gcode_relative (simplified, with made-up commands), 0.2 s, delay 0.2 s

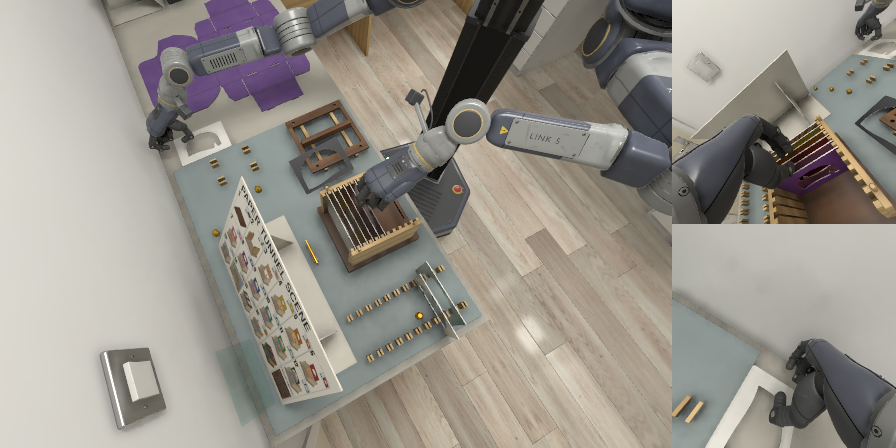R 526 -673 38, 5 7 -100, 81 -58 0, 22, tips 16 21 106, 17 73 107, 6 44 74, -10 40 66, -21 39 60. L 482 -83 202, 13 -10 -99, -79 59 -17, 11, tips 15 -34 124, 24 -60 125, 6 -60 125, -10 -40 66, -21 -39 59. Base. Camera 760 -16 813, -29 -16 -94, -47 88 -1

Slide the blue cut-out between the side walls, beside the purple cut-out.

T1 G91 G1 X0.7 Y0.9 Z-13.3 A0.0 B0.0 C0.0 S22.6
T2 G91 G1 X0.0 Y0.0 Z0.0 A0.0 B0.0 C0.0 S11.3
